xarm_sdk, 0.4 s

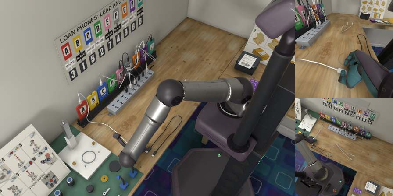R 354 368 4, 52 -4 -85, -7 -100 0, 9, tips 18 30 106, 18 64 108, 6 43 74, -10 40 67, -22 39 59. Base. Camera -175 811 1168, 45 -47 -76, -72 -69 0
arm.set_servo_cartesian([354.4, 368.2, 4.4, 179.8, -31.7, -3.7])
arm.set_gripper_position(77)
arm.move_thumb(17.6, 30.2, 105.7)
arm.move_index(17.7, 64.3, 108.3)
arm.move_middle(6.3, 43.5, 74.5)
arm.move_ring(-9.9, 40.0, 66.6)
arm.move_little(-21.6, 39.5, 59.5)
base.move(0.0, 0.0, 0.0)

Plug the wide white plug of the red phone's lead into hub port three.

arm.set_servo_cartesian([352.6, 376.5, -1.9, 179.8, -31.6, -4.9])
arm.set_gripper_position(86)
arm.move_thumb(17.5, 29.8, 105.9)
arm.move_index(17.6, 64.3, 108.3)
arm.move_middle(6.4, 43.1, 74.1)
arm.move_ring(-9.9, 40.0, 66.7)
arm.move_little(-21.4, 39.5, 59.5)
